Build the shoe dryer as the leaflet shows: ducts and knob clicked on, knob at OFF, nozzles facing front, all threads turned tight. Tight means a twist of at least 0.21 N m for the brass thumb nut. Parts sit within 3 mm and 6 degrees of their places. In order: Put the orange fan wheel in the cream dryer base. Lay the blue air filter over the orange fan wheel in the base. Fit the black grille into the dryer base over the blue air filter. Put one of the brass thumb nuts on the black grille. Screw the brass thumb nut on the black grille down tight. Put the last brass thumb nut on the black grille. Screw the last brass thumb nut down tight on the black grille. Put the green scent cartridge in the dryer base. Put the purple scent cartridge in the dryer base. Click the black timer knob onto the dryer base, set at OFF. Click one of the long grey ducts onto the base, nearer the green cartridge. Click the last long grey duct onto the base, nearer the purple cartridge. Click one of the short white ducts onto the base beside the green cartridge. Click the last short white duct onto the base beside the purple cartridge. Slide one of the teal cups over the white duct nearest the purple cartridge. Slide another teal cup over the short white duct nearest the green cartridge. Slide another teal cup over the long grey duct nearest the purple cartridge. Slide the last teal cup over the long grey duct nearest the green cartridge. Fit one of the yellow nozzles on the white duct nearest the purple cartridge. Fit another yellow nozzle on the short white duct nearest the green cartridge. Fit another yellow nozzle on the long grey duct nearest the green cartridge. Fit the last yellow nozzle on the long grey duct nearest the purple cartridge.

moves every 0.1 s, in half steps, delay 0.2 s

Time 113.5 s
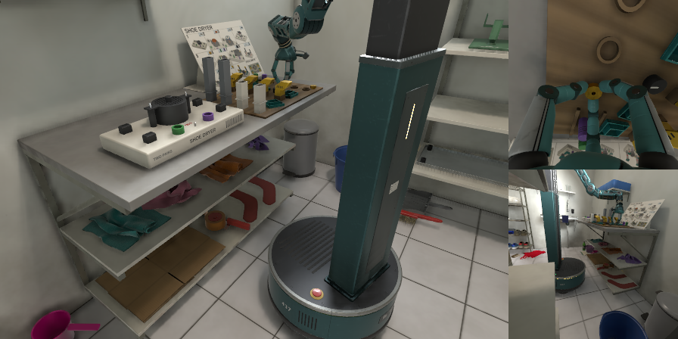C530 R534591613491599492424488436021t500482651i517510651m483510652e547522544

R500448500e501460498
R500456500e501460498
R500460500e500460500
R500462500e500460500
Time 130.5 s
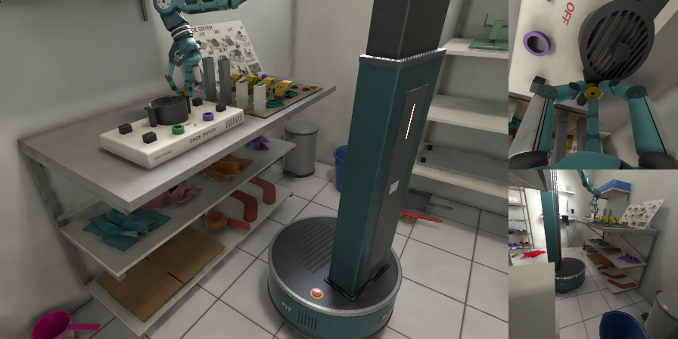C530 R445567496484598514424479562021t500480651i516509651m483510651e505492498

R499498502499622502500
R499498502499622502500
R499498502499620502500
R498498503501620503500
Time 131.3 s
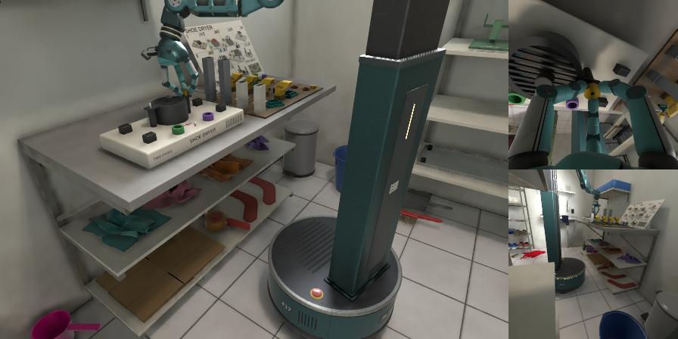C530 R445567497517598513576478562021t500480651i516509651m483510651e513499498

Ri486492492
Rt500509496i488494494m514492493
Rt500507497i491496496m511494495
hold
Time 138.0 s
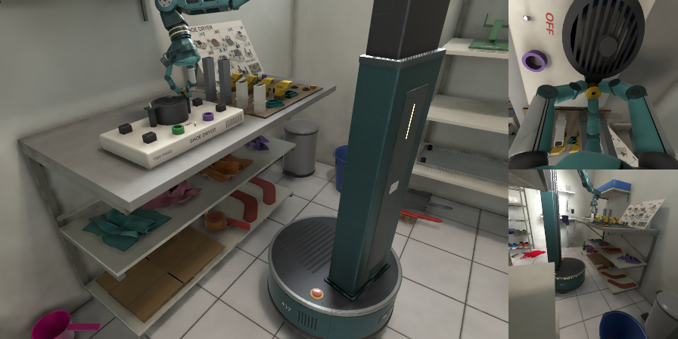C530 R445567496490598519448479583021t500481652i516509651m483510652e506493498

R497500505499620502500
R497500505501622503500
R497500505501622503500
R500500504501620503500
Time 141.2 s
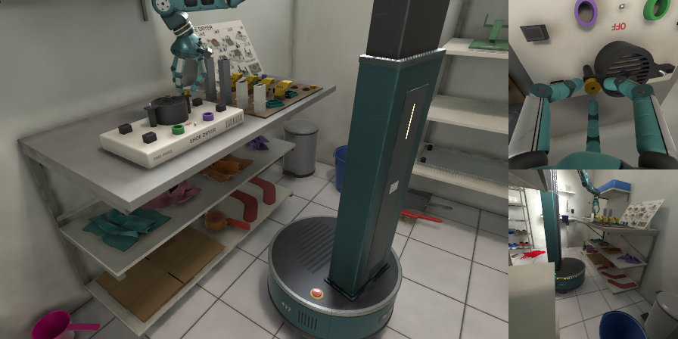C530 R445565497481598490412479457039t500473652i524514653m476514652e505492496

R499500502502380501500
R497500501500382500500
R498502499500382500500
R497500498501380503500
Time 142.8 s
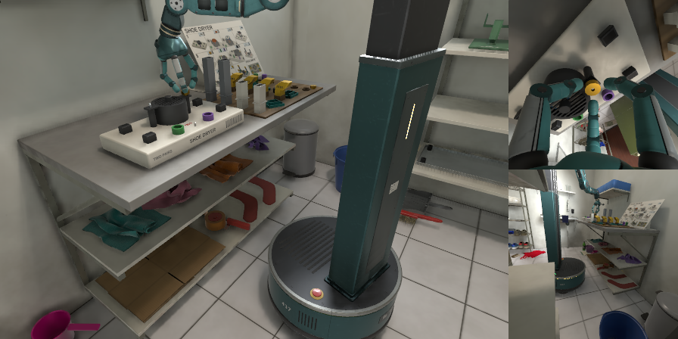C530 R444565497520598494594479474038t500473652i524514653m476514652e515501496

R502510501t500505498i493496497m507496497
R500506500t500503500i498499500m502499500
R500502500t500504501i498499501m498501501
R500500500500508500500t500503501i503501501
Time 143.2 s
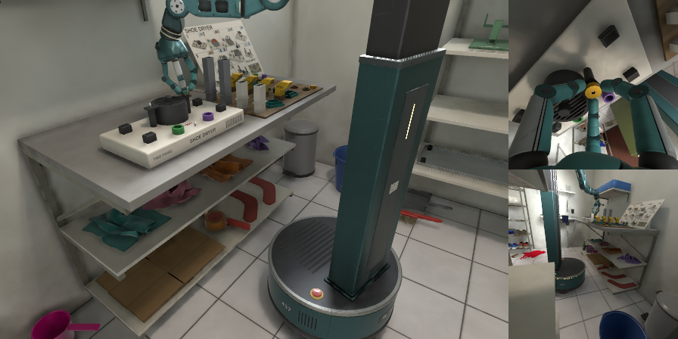C530 R445567497520598494594479474026t500478652i518510651m481511651e515501496

R502502501500548500500t500503498i496498498m505497498
R503502502500592500500t500508495i488493494m513493494
R505500503500616500500t500513493i482490490m518489491
R503500502501620498500t500514493
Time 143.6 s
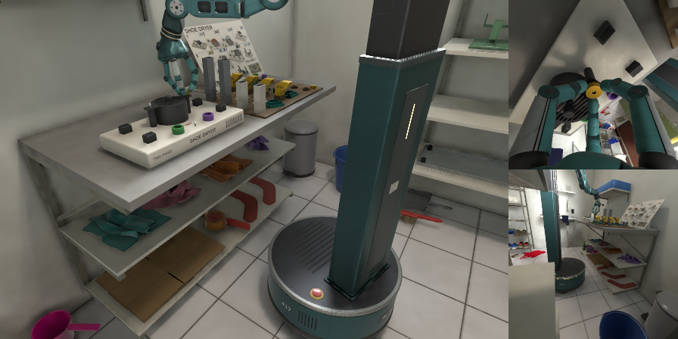C530 R444567497518598489585479452024t500480652i518510652m482510651e515500496

R504500500501620498500t500513494
R504498500500620500500i483490491
R505498499500618500500
R504498498501618498500
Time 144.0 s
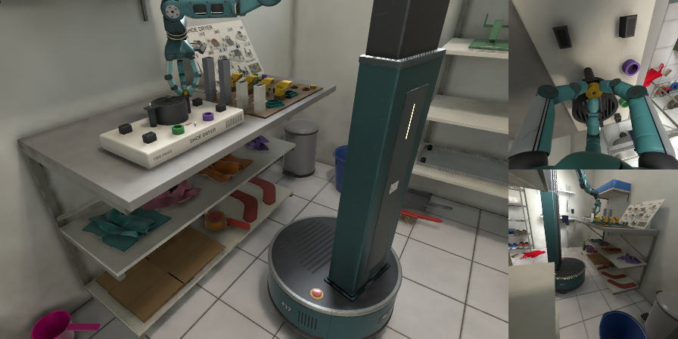C530 R445567497503598479517479404021t500482651i517510651m484510651e512498495

R502498497501620498500
R502498497498620499500
R500498496498620499500
R499498497498620499500
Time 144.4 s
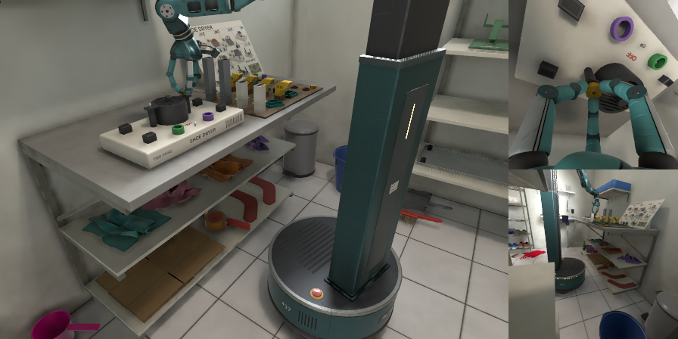C530 R445567497486598485436479426021t500482651i517510651m484509651e507494494

R498498496500618500500
R498498496500620500500
R495498497500620500500i483489490
R495500497499620502500i483489490
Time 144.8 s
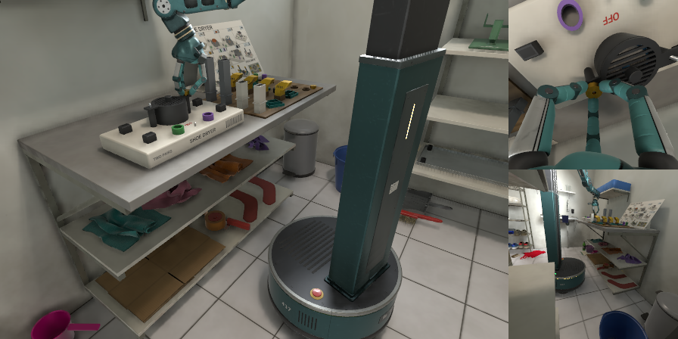C530 R445567497479598501402479502021t500481651i517510652m484509651e504491496

R494498499499620502500i484489490
R493498500499620502500i484489490m515491491
R493500500499620502500i484489490m515491491
R495500501501620503500i484489490m515490491
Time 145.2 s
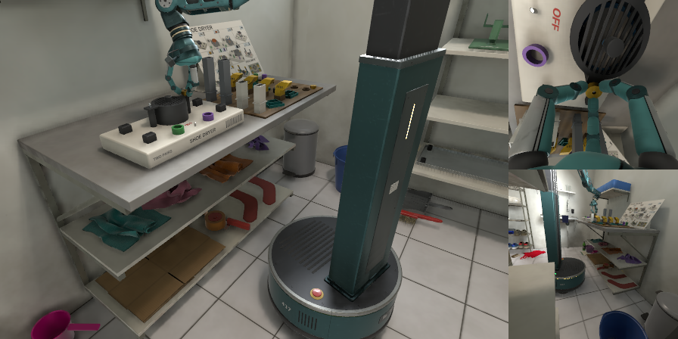C530 R445567496488598517440479577021t500481651i517510651m484509651e506493498

R494498503501620503500t500512495i484488491m515490492
R495498504501620503500i484488491m515490492
R495500504501620503500i484488490m515490491
R497500505502620501500i484488490m515490491
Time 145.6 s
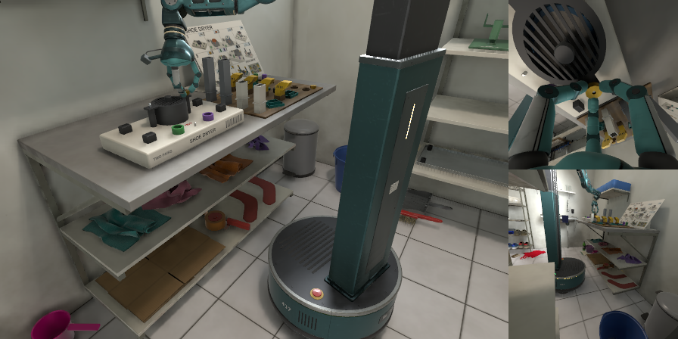C530 R445567496506598520522479595021t500481651i517510651m484509651e510497499

R499500506502620501500i484488490m515490491
R499500506502612501500i484488490m515490491
R500500504501570503500i484488490m515490491
Ri484487490m515490491
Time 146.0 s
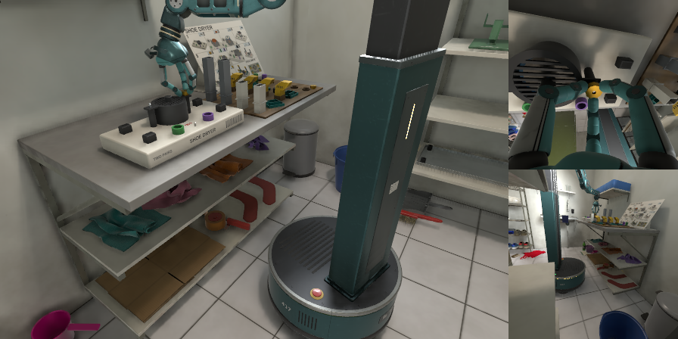C530 R445567496519598509587479544021t500482652i517510652m484509651e514500498

R501500503502504501500i484487490m515490491
Ri484487490m515490491
Ri484487490m515490491
Rt500509496i488490493m511492494
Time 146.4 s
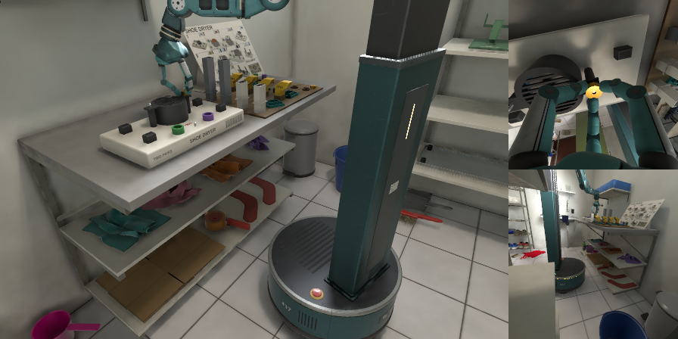C530 R444567496520598505595480524021t500482652i517510652m484509651e516501497

R501498503t500503499i496496498m504497498
Rt500499500i501500500m499500500
R501498503t500499500
R502496501501492498500t500498500i501501500m499501500
R503492499501450498500t500498500i502501500m499501500
R504488498501406498500t500495500i505503500m496502500
R502490497498386499500t500494500m495503500
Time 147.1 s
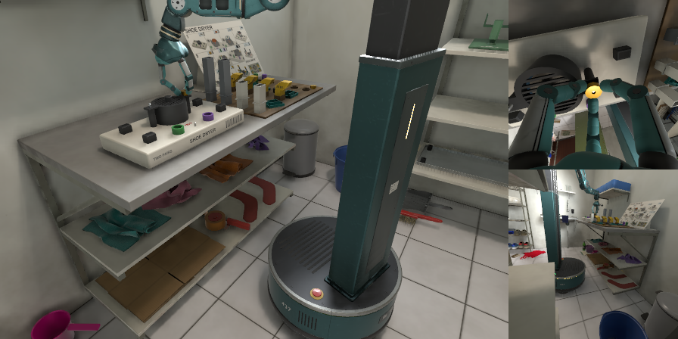C530 R444567497520598506594479526026t500479652i518511652m481511652e516501497

R502496497498382499500
R501500498500382500500i502501500
R503502499500382500500
R502500501498382499500
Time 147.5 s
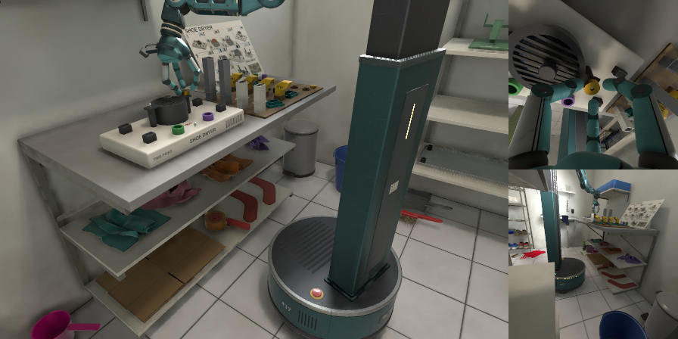C530 R445565497511598518550479584037t500473652i523513652m477513652e513499498

R502500501498382499500
R502498501498382499500
R503500502500380500500
R501500503500382500500
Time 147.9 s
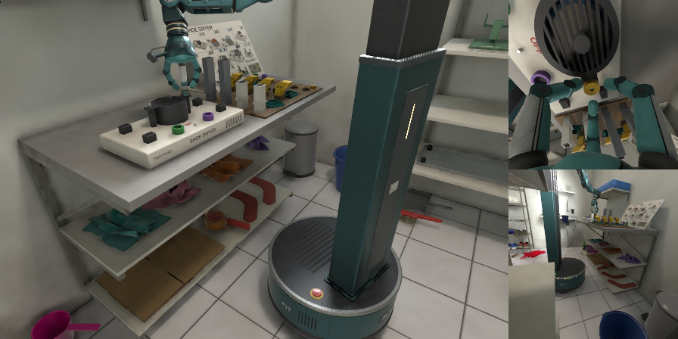C530 R445565497493598520467479592039t500472652i524514652m476514652e509495499

R502500501501382498500
R500498500501382498500
R499500502500382500500
R498500503500382500500
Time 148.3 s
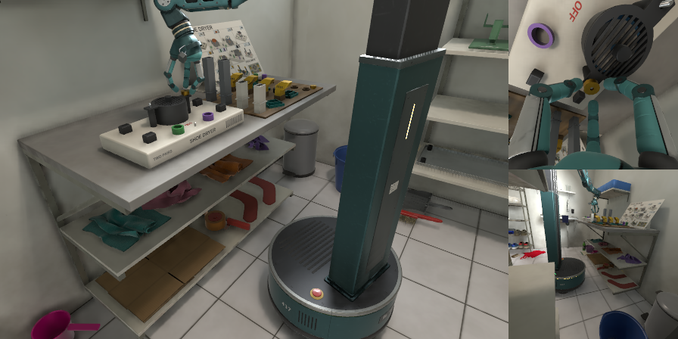C530 R445565497480598507408479533039t500472652i524514652m476514652e505492497

R499500502500382500500
R500498500500382500500
R500500500502382501500
R499500502502382501500
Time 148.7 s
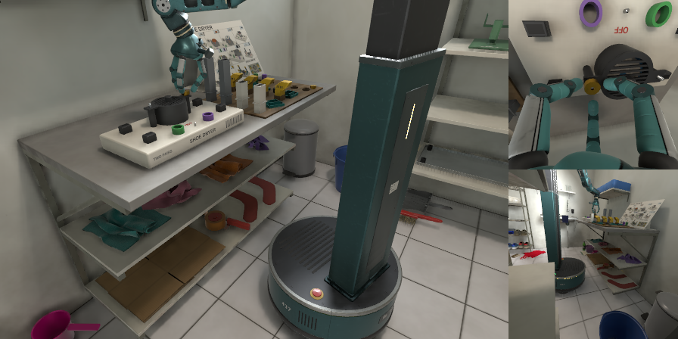C530 R445565497482598489415479451039t500472652i524514652m476514652e505492496

R497500501502390501500
R500500500502430501500
R500500500500474500500
R500500500500496500500
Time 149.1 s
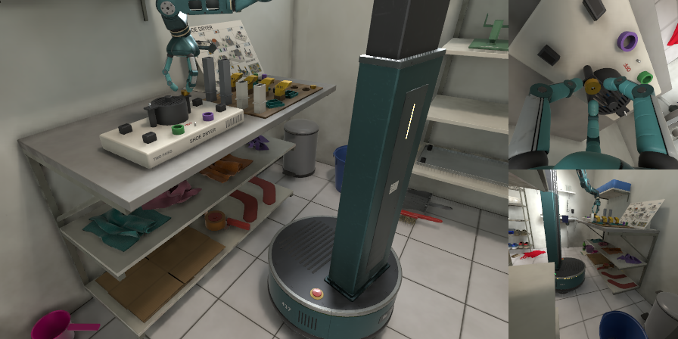C530 R445565497496598479482479404039t500472652i524514652m476514652e509496494

R500500500
Rt500502500i499499500m501499500
R503508499t500508500i494496500m506497500
R503512499t500503500i498499500m502499500
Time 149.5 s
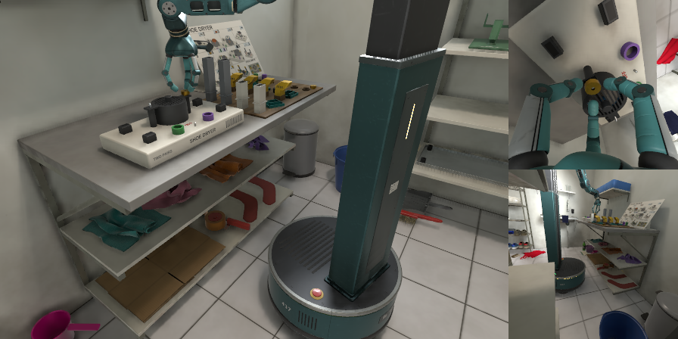C530 R445565497499598479493479402039t500472652i524514652m476514652e510496494

R502510501t500504498i494497498m506497498
Rt500502500i499499500m501500500
Rt500503501i497499501m502499501
R500500500500508500500i502501501m501499501
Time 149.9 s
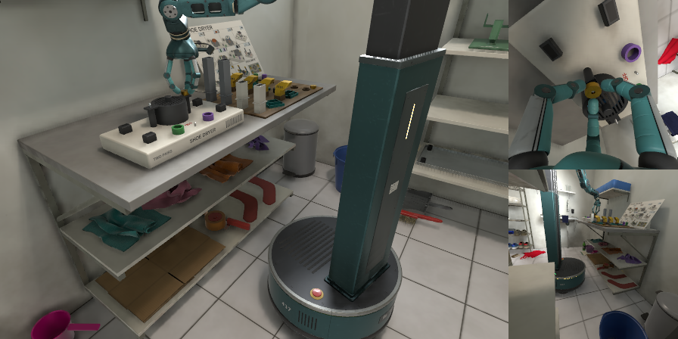C530 R445567497499598479493479402027t500478651i519511651m481511651e510496494

R503502499500546500500t500503501m503498501
R503502499500586500500t500499500m504498500
R504500498500606500500t500506497i493496497m506497497
R504500498500612500500t500512494i485491493m513493492
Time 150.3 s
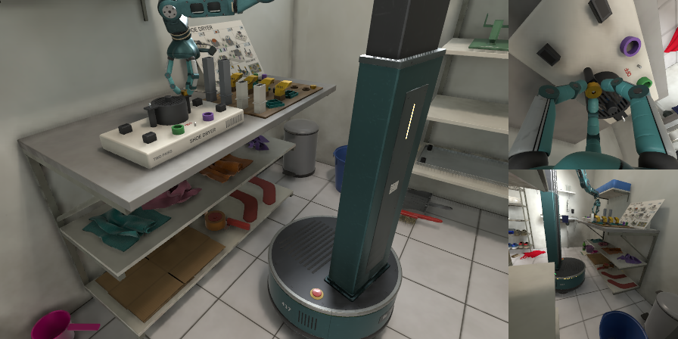C530 R445567497493598480471479407027t500480653i520512652m481511653e509496494

R502500497498612499500t500517492i481489490m517490490
R502498497498610499500i483490491
R500498496500610500500m516491491
R500498496500610500500
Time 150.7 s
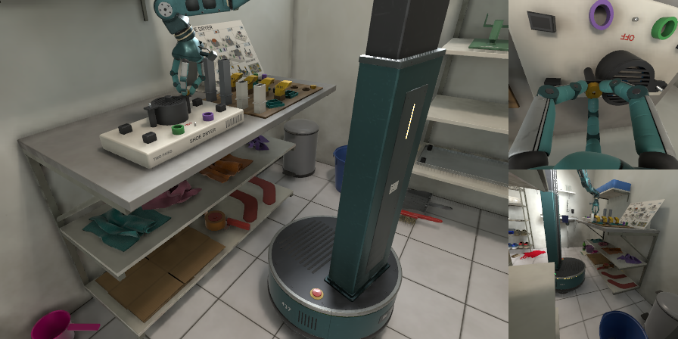C530 R445568497481598491412479458022t500481652i517510651m484509651e506493495

R498498496498610499500
R497498498497612501500
R497498498499612502500
R497498498500604500500
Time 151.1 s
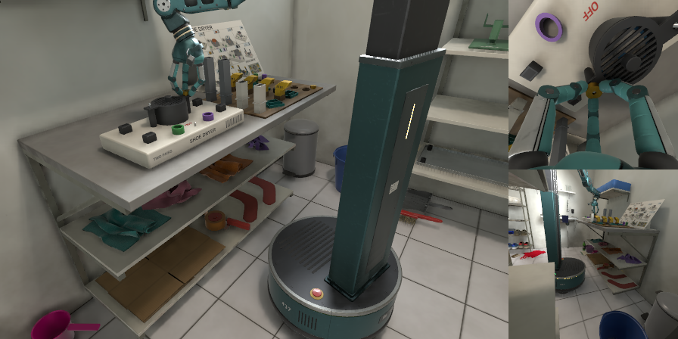C530 R445568497481598508409480535021t500481652i517510651m484509651e504491497

R498498499500564500500
R497498501499524502500
R499498502t500512494i486491493m512492493
Rt500511495i488492494m510493494
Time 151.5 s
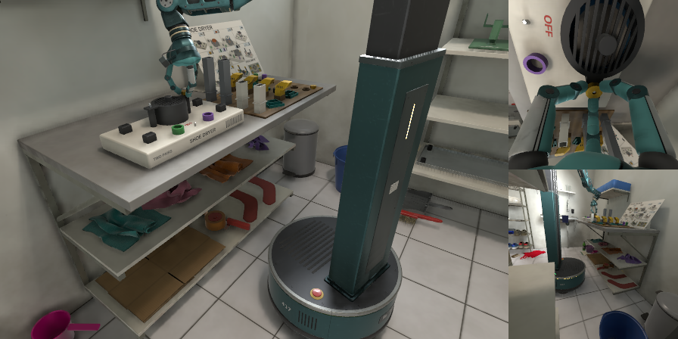C530 R445568496489598517444480580021t500481652i517510651m484509651e506493498

Rt500509496i490493495m509494495
Rt500503499i496498499m503498499
R499496502t500499500i500500499m499500500
Ri501501500
R500498500500492500500t500499499i501501499m499501499
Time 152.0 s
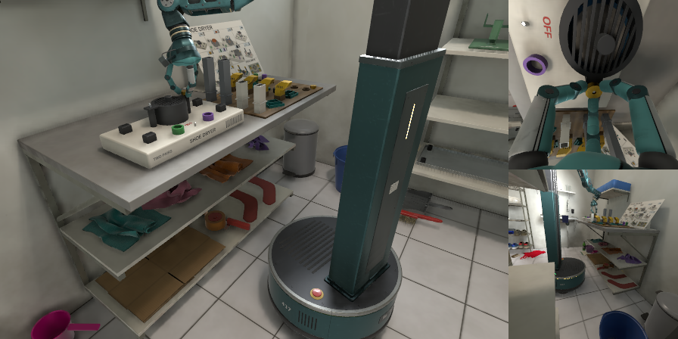C530 R445568496488598517445480581023t500480652i518510652m484510652e507494499

R500496500500454500500t500499499i502501500m498501500
R502494501502412501500t500497499i503502500m496502500
R503494499502392501500t500497500i502501500
R503498499501388498500
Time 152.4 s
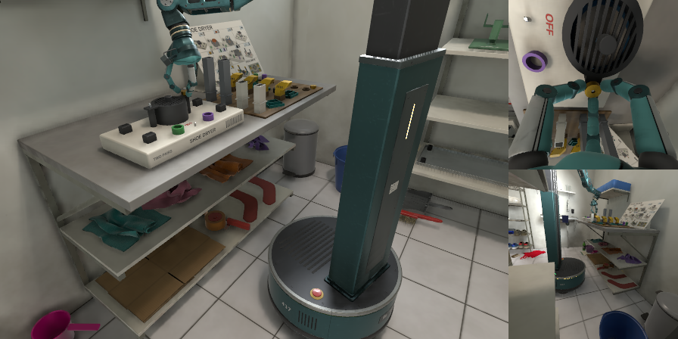C530 R445567497486598515434479572027t500478652i519511651m482511651e506493498

R502500501501388498500t500498501i501501501
R501500503501388498500i502501501m499501501
R501500503501388498500
R499500502500388500500m499501501
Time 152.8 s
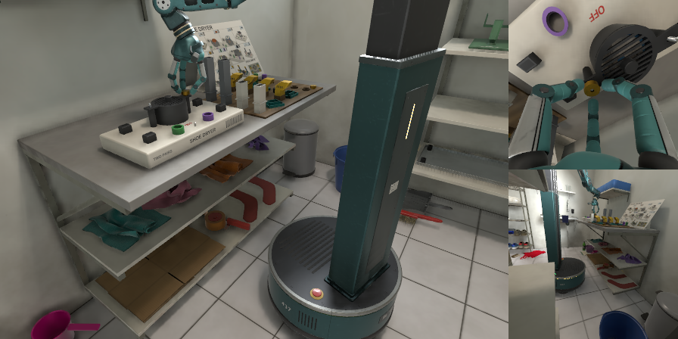C530 R445566497479598500402479502033t500475652i521512651m479512652e505492496

R499500502500388500500
R500500500500388500500
R498500499502388501500
R498500499502388501500
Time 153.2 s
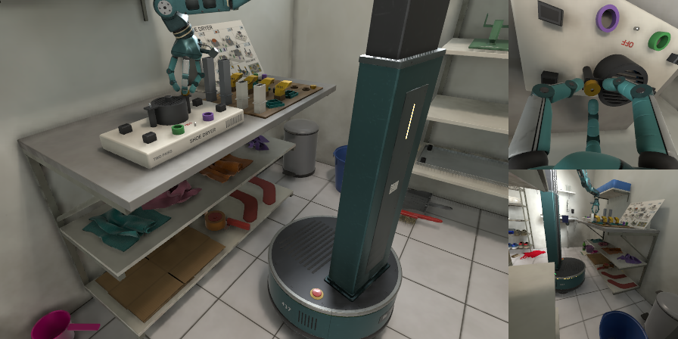C530 R445566497484598486426478437036t500474653i522513652m477513653e506493495

R498500499502388501500
R498500499500388500500
R500500500500388500500
R500502500501388503500
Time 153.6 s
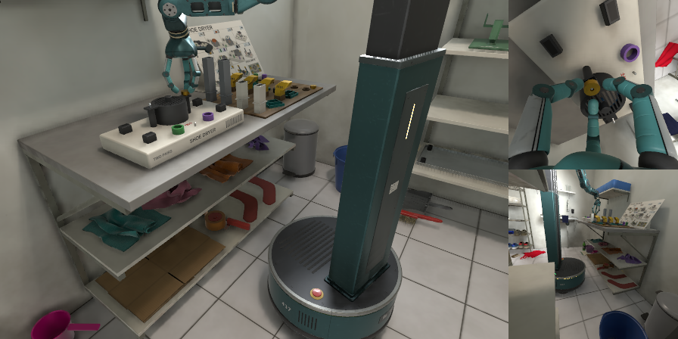C530 R445566496502598479507479403036t500474653i523513652m477513653e511497494

R501506498508388510500
R502508497514396520500
R504508498515436525500
R505506499511476525500
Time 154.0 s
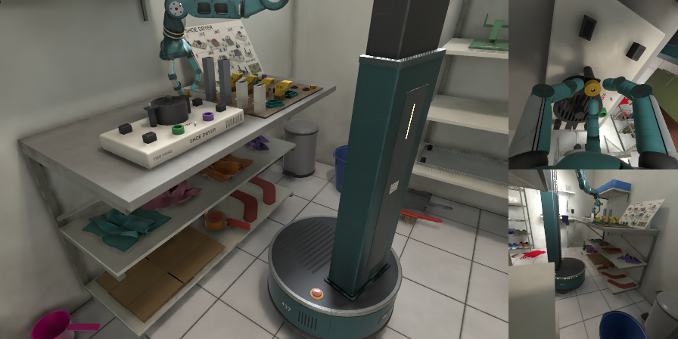C530 R445567497514598489578482440036t500474653i523513652m477513653e516501495

R504502500505496515500
hold
hold
hold
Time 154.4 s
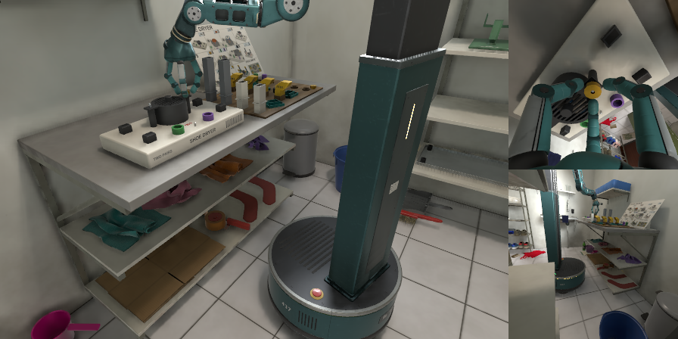C530 R445568496501600500593499464036t500474653i523513652m477513653e527508494

hold
R500500500t500503500i498499501m503498500
R499500502501500503500t500509500i493496501m508495500
Rt500507500i494497500m505497500
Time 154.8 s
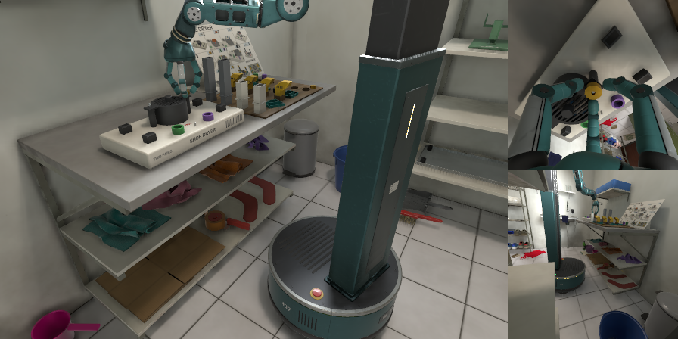C530 R445568497501600500593499464036t500474653i523513652m477513653e527508494

R500500500500500500500t500510496i488493494m512493494
Rt500519489i476486484m525486484
R500500500500504500500t500529481i465480472m535480471
R500498500500524500500t500530481i464479471m537479470
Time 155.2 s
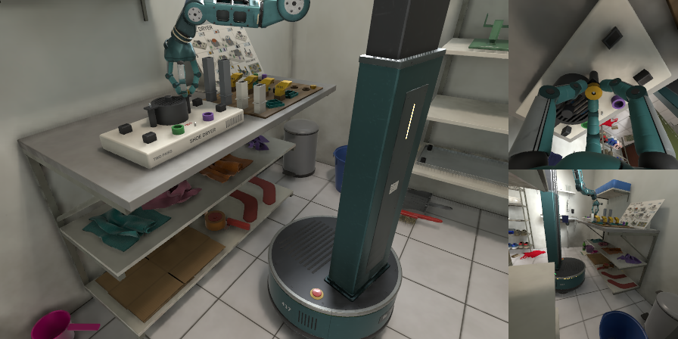C530 R445568497500600500593501464023t500481653i518510653m483510653e527508494

R501496498500544500500
R501496498500554500500t500528482
R501496498500556500500i466480472
R501496498500558500500m537479470
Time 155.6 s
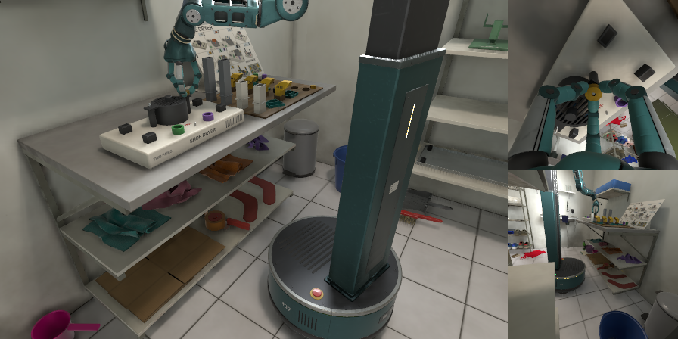C530 R445568497500600500586500449019t500483651i516509651m484509652e526507493

R499496497500558500500
R499496497500556500500
R499496497500552500500
R499496497502534501500
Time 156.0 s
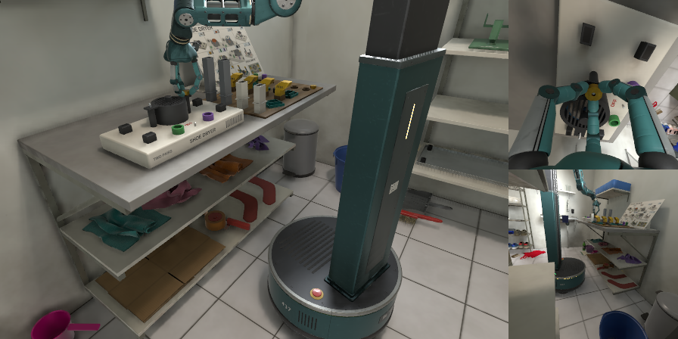C530 R445568497500600500558500418019t500483651i516509651m484509651e521504491

hold
hold
hold
R498496499498524499500
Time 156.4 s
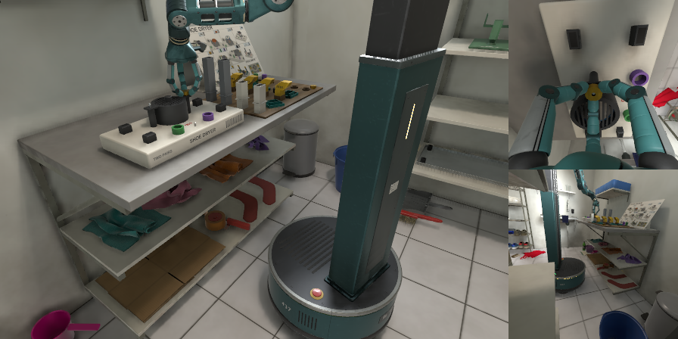C530 R445568497499600500536501407019t500483651i516509651m484509651e517501489

R499496497498548499500
R499496497500556500500
R499496497500556500500
R498496499500556500500
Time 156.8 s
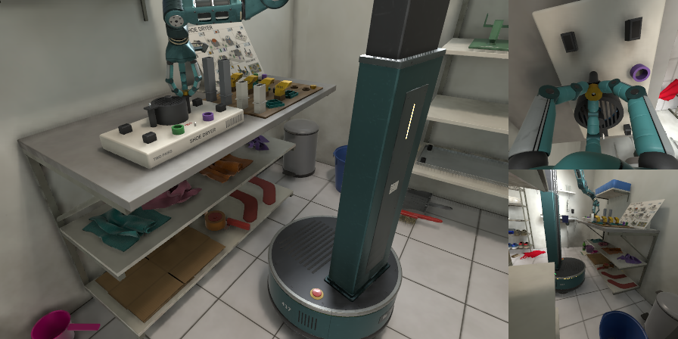C530 R445568497500600500519500402019t500483651i516509651m484509651e513499489

R497496498500558500500
R497496498498558499500
R497496498498554499500
R497496498500534500500
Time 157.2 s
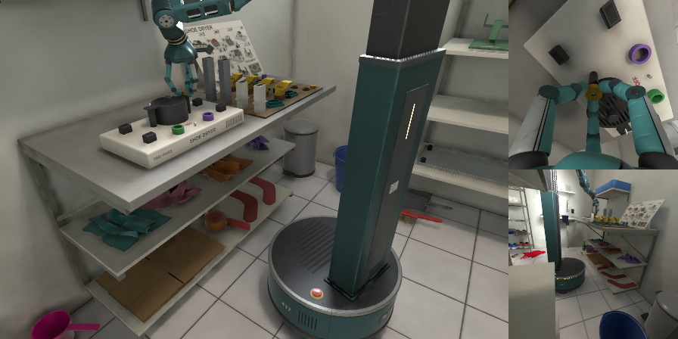C530 R445568497499600500478500402019t500483651i516509651m484509651e504490488

hold
Ri465481472m537478469
Ri465481472m537478469
Rt500522488i472485481m530483479
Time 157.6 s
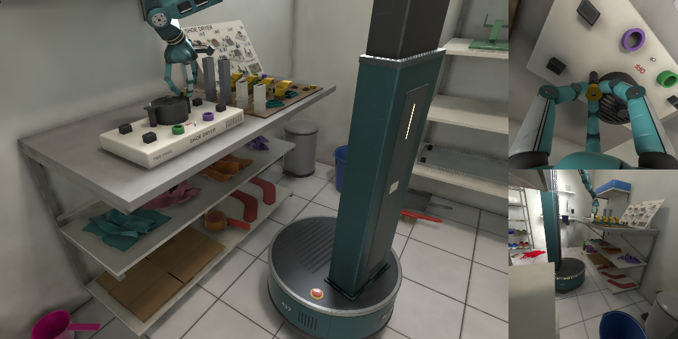C530 R445568497500600501455500411019t500483651i516509651m484509651e496481488

R497494498t500508497i490495495m511493495
Rt500499500i500500501m500500501
Ri501500500m499500500
Rt500499499i501500499m499501499
